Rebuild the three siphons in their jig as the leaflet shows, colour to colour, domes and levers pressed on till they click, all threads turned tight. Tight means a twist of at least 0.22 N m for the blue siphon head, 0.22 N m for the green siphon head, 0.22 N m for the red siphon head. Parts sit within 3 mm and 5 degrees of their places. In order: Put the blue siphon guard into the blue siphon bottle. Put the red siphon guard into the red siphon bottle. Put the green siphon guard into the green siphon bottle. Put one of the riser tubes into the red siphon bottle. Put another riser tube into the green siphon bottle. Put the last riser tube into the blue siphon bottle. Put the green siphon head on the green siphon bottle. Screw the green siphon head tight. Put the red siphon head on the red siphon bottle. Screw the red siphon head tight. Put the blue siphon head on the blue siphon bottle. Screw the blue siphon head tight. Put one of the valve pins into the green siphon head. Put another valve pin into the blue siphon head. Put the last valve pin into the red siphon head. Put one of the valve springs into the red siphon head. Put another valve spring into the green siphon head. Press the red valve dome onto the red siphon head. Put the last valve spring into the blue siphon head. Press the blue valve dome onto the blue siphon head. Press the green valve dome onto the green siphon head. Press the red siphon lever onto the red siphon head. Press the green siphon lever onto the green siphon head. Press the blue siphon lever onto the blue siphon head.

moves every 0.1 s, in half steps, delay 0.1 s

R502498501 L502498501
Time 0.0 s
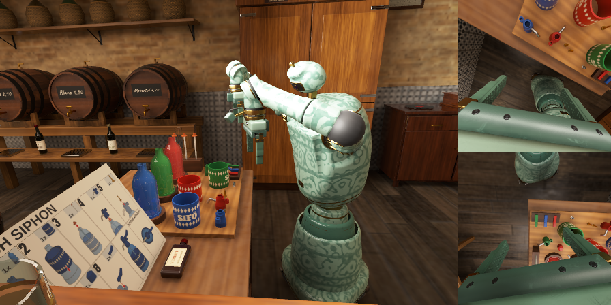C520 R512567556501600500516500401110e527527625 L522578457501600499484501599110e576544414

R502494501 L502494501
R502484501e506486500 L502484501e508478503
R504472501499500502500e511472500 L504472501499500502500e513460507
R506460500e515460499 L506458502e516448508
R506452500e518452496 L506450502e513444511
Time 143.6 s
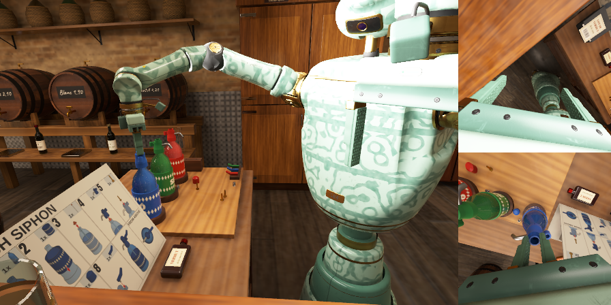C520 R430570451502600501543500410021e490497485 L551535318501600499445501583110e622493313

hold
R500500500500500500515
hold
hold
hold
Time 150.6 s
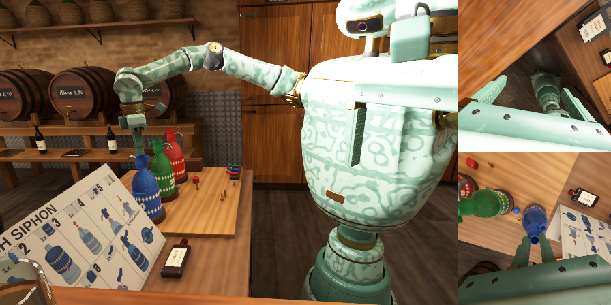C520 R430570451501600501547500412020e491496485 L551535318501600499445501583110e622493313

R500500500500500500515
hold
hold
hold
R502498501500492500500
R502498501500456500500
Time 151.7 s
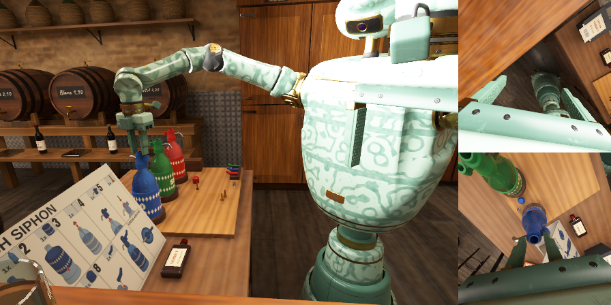C520 R430570451501600501593499463035e490498487 L551535318501600499445501583110e622493313

R502498501500392500500
R501498503500392500500
R501500503500392500500e497508509
R500500500500392500500
R500500500500390500500
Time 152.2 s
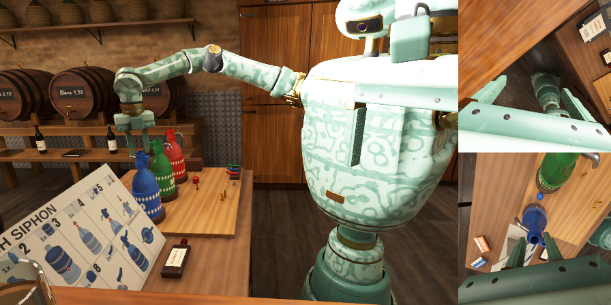C520 R430570451501600501582499557035e490499488 L551535318501600499444501583110e622493313

R500498500500390500500
R502498501500392500500
R502498501500392500500
R502500501500392500500e496506505
R500500500500392500500
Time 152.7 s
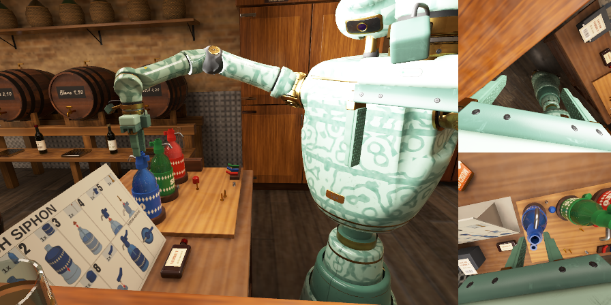C520 R430570451501600501496499600035e490499489 L551535318501600499445501583110e622493313

R499500502501392498500
R500498500498392499500
R502498501498392499500
R502498501500392500500e498506506
R499498502500392500500
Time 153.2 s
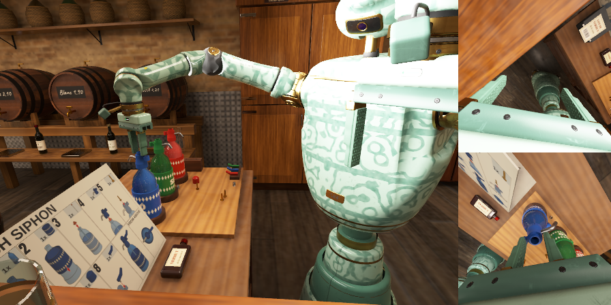C520 R430570451501600500414501552035e489500489 L551535318501600499445501583110e622493313

R500500500500392500500
R502500501500392500500
R502500501501390498500
R501498503501392498500
R502498501500392500500e497508508
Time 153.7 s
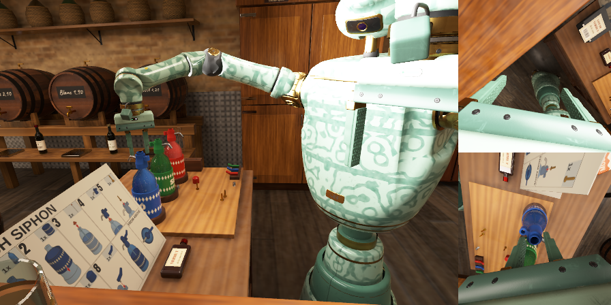C520 R430570451501600501410501456035e489501490 L551535318501600499444501583110e622493313

R500498500498392499500
R500500500498398499500
R500498500500436500500
R502498501500476500500
R502498501500496500500
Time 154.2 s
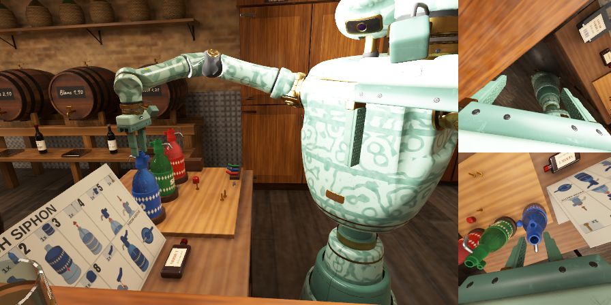C520 R429570451501600501475501403035e489502491 L551535318501600499445501583110e622493313

R502500501500500500465
hold
hold
hold
R500498500500508500500
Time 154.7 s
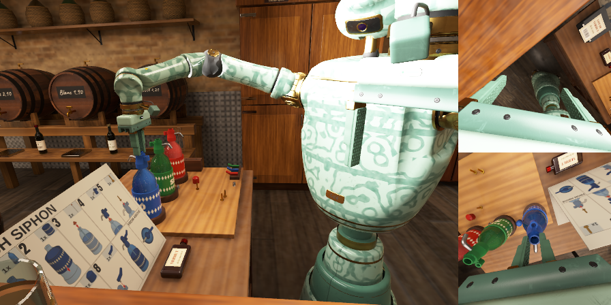C520 R430570451501600501477501403020e489502491 L551535318501600499445501583110e622493313

R500500500500544500500
R500500500500584500500
R500500500500604500500
R500500500500608500500
R502500501502608501500e499502502
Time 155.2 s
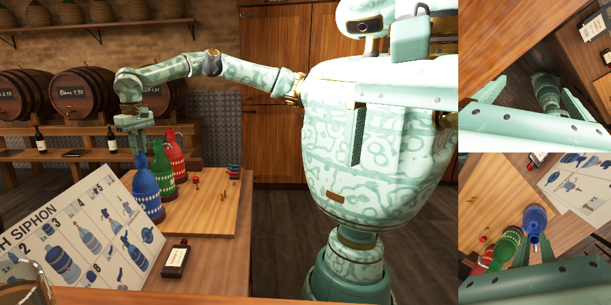C520 R430570451501600501432501426020e489501490 L551535318501600499445501583110e622493313

R502500501502608501500
R502500501500608500500
R500500500500608500500
R500500500500610500500
R500500500499610502500
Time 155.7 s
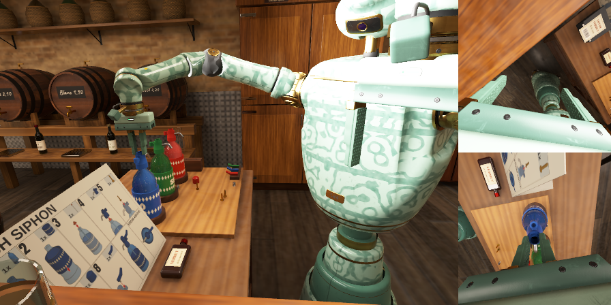C520 R430570451501600501401501516020e489501489 L551535318501600499445501583110e622493313

R500500500499608502500e497500501
R500500500502608501500
R500500500502608501500
R500500500502608501500
R500500500502608501500
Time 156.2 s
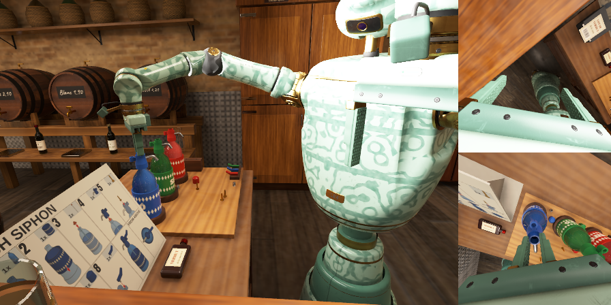C520 R430570451501600501460500591020e489500489 L551535318501600499444501583110e622493313

R500500500502608501500e501500498
R502500501502608501500
R502500501502608501500
R502500501500610500500
R502500501500610500500
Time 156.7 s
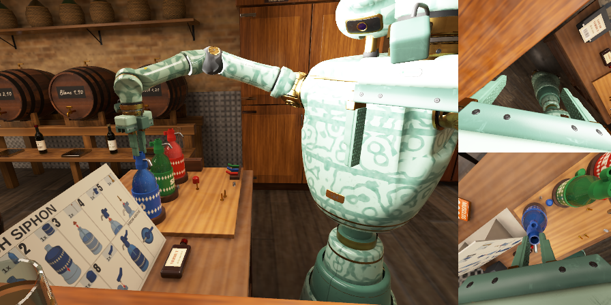C520 R430570451501600501554499584020e489499488 L551535318501600499445501583110e622493313

R500500500500608500500
R500500500500608500500e497502497
R500500500500608500500
R500500500500608500500
R502500501500608500500
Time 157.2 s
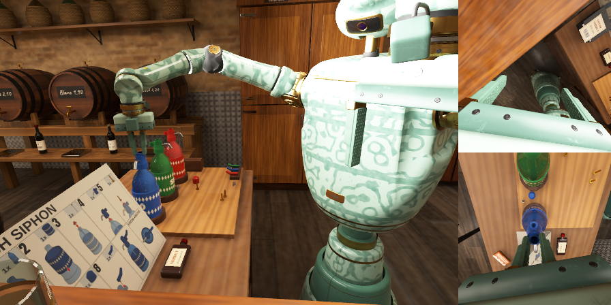C520 R430570451501600501600499501020e490499488 L551535318501600499445501583110e622493313

R500500500500608500500
R500500500500608500500
R500500500500602500500e499500496
R500500500500564500500
R502500501500526500500
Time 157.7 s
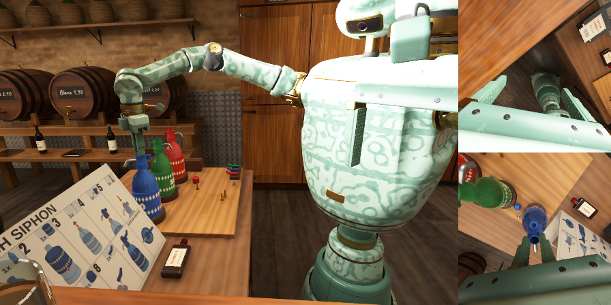C520 R430571451501600501557500418020e490497486 L551535318501600499445501583110e622493313

hold
hold
R500500500500498500516
hold
hold
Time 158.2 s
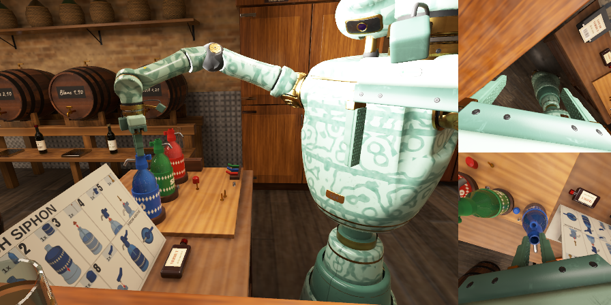C520 R430571451501600501547500412029e490497486 L551535318501600499445501583110e622493313

hold
R502498501500494500500
R502498501500458500500
R500498500500420500500
R500498500500400500500
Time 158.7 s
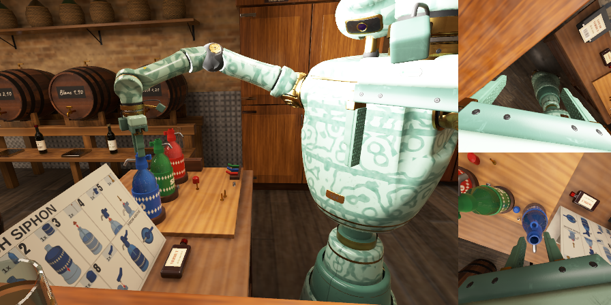C520 R430571451501600501558500418036e490497486 L551535318501600499445501583110e622493313

R500500500500396500500
R502500501500396500500
R501498503500396500500
R501498503500396500500e497506508
R500498500500396500500
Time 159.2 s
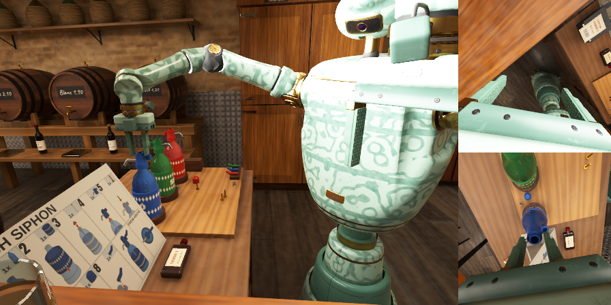C520 R430571451501600501600499498036e490498487 L551535318501600499445501583110e622493313

R500500500500396500500
R500500500500396500500
R502500501500396500500e497508508
R502498501500396500500
R501500503500396500500
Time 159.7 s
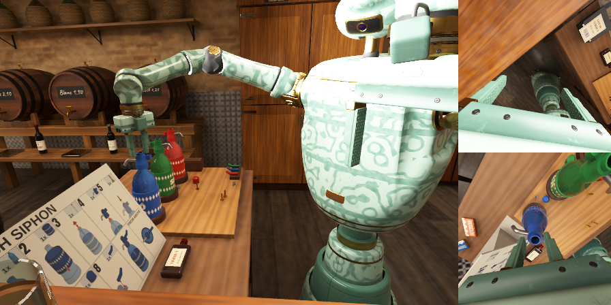C520 R430571451501600501559499580036e489500488 L551535318501600499445501583110e622493313

R500498500500398500500
R500498500500398500500
R500498500500396500500
R502500501500396500500
R502500501500396500500e499508510
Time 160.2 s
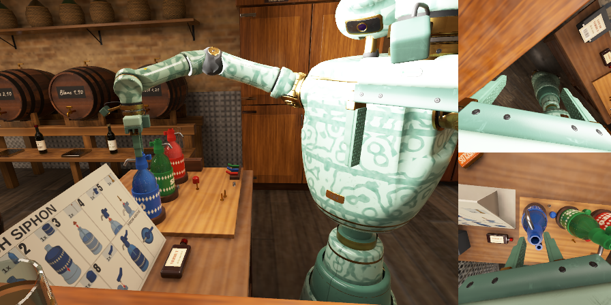C520 R429570451501600501469499595036e489500489 L551535318501600499444501583110e622493313

R502498501498396499500
R499498502498396499500
R499500502500396500500
R500500500500404500500
R502500501500438500500
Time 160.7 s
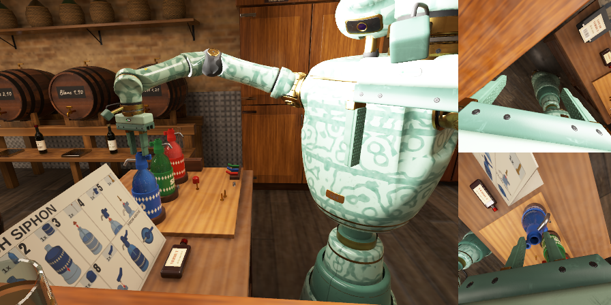C520 R429571451501600500405501530036e489501490 L551535318501600499445501583110e622493313

hold
hold
R500498500500500500464
hold
hold
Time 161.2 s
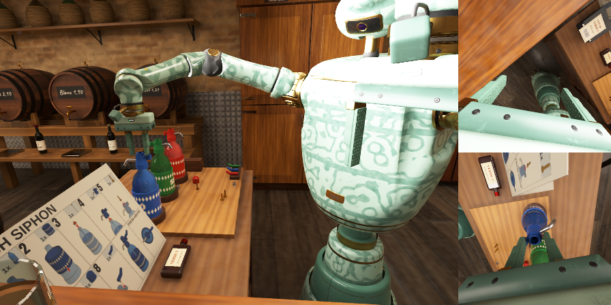C520 R429571451501600501400501503034e489501490 L551535318501600499445501583110e622493313

hold
R502500501500508500500
R500500500500546500500
R500502500500588500500e498504499
R500502500500608500500
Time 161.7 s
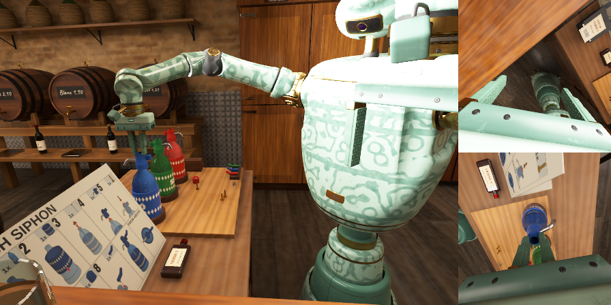C520 R430571451501600501401501516019e489501490 L551535318501600499445501583110e622493313

R502502501500612500500
R500504500500612500500
R500504500500612500500
R502506501500612500500e497500497
R502508501500612500500
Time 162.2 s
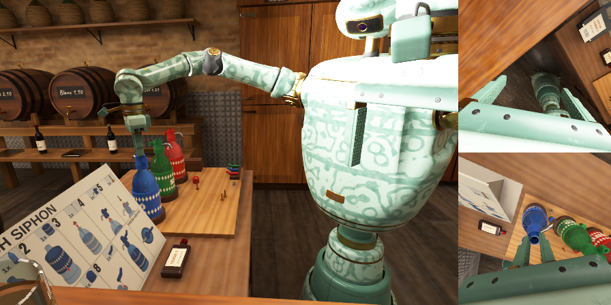C520 R429571451501600500461500592019e489500489 L551535318501600499445501583110e622493313

R502508501501612498500
R500510500501612498500e498506495
R500512500501612498500e499506497
R500514500500612500500e497504497
R500514500500612500500e499502497
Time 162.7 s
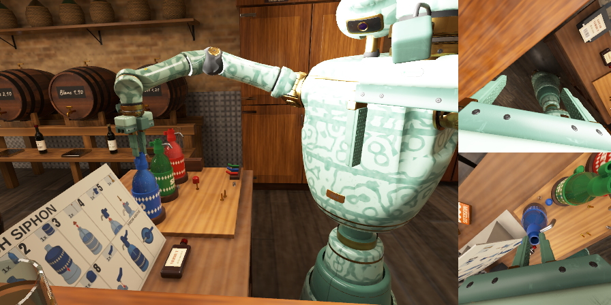C520 R430571451501600500559499581019e489500489 L551535318501600499445501583110e622493313

R500516500501610498500
R500518500501600498500
R500518500501586498500
R500518500501572498500
R500518500501562498500
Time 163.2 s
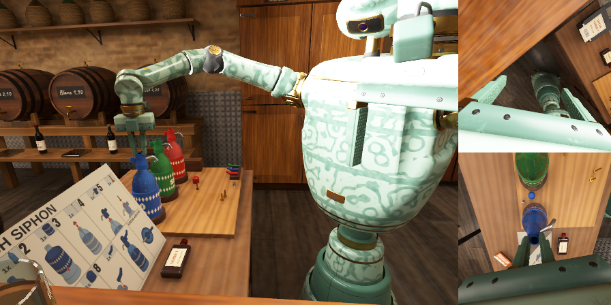C520 R430571452500600500600500501019e490499487 L552535318501600499445501583110e622493313

R500518500501550498500
R500518500501542498500
R500518500501536498500
R500518500501534498500
R500518500501534498500e499508504
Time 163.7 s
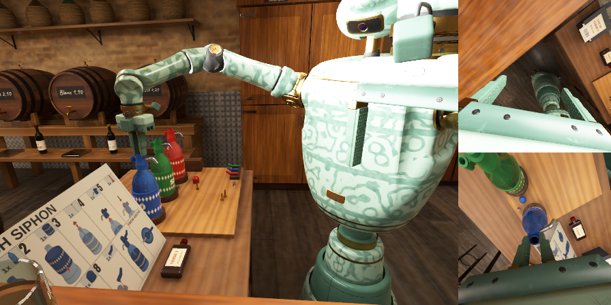C520 R430571452501600501590500457019e490498486 L552535318501600499445501583110e622493313

R500518500500532500500
R497502501500496500500
hold
hold
hold
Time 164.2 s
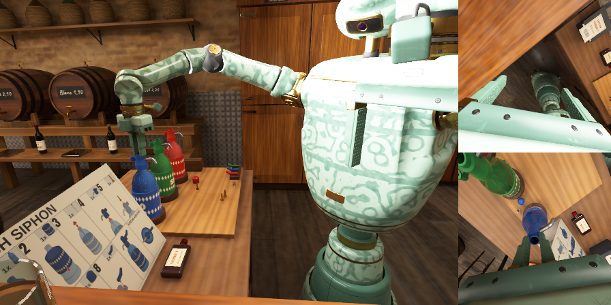C520 R429571452501600501585500448019e490498487 L551535318501600499444501583110e622493313

hold
hold
R498500499500500500516
hold
hold
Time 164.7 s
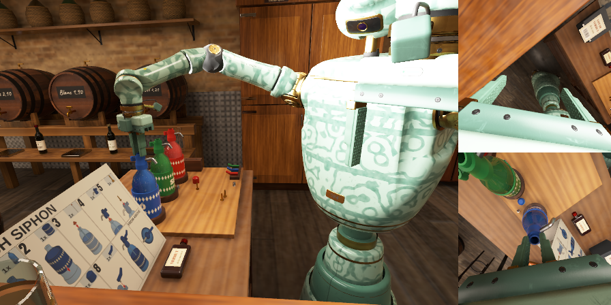C520 R429571452500600501585500448034e490498487 L551535318501600499444501583110e622493313

R502500501
hold
hold
hold
R502480501500498500500
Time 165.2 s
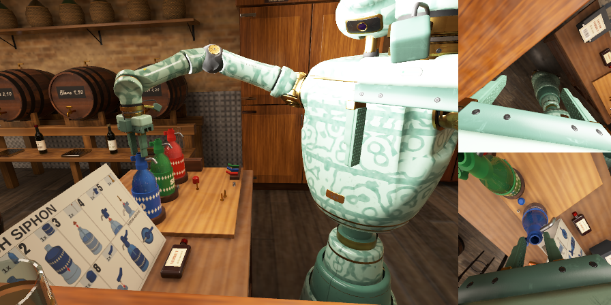C520 R429571452500600501586500448035e490498487 L551535318501600499445501583110e622493313

R506462506500496500500e505488515
R517466523500486500500
R532484547500474500496
R548496574500460500500
R562502596501448498500
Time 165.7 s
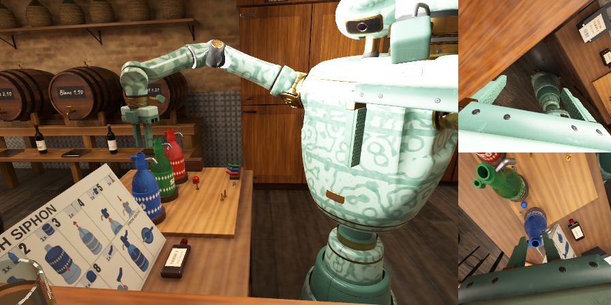C520 R434566458500600501592500461031e492494494 L551535318501600499445501583110e622493313

R569504605501442498500
R573506606501440498496e554508625
R573506606501440498500e560522620
R571508605501440498500
R568518598503444499500
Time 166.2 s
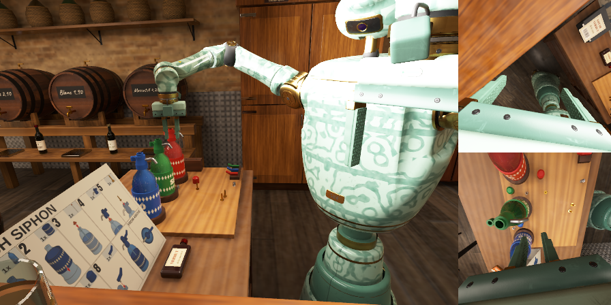C520 R452567485500600500599500513027e506494526 L551535318501600500445501583110e622493313

R561530585503450497497
R548550568503460497500
R537570553503472497500
R522592533503484499500
R510608518503492499500
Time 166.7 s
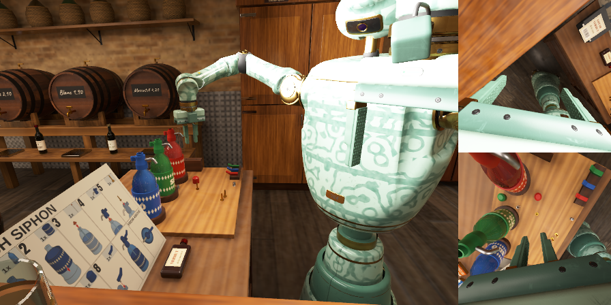C520 R465579502501600500588500548024e520502544 L551535318501600499444501583110e622493313

R504618508
R503618503
R501602503
R502584501
R500560500
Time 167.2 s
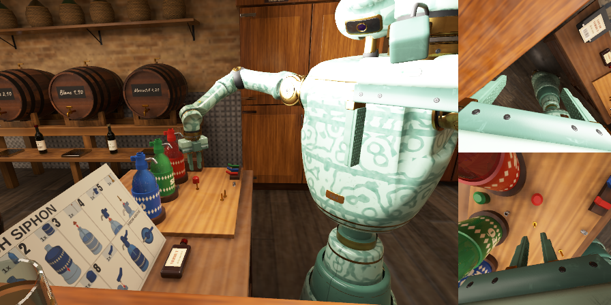C520 R466608504502600500587498550024e515518545 L551535318501600499445501583110e622493313

R500540500
R499518502
hold
hold
hold
hold
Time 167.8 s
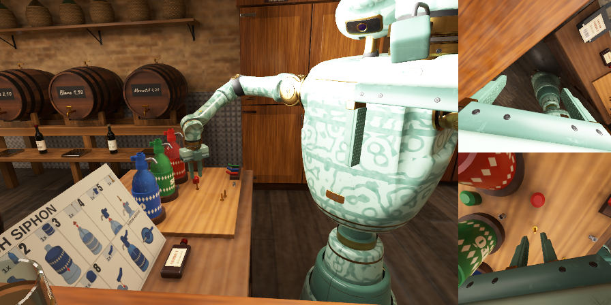C520 R466615504501600501587499549024e514526545 L551535318501600499444501583110e622493313

R500512500
R502526501
R502534501498500499500
R502534501
R500528500499500502500
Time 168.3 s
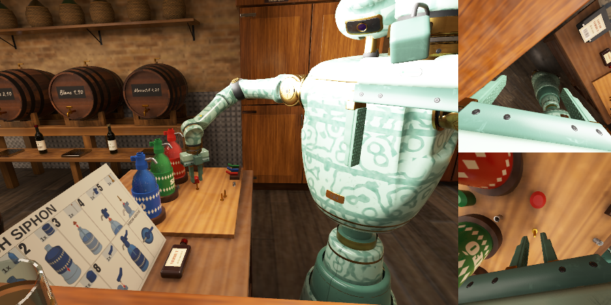C520 R466621504502600500587499549024e514530545 L551535318501600499445501583110e622493313

R500520500
hold
R500502500
hold
R500500500500500500476
hold
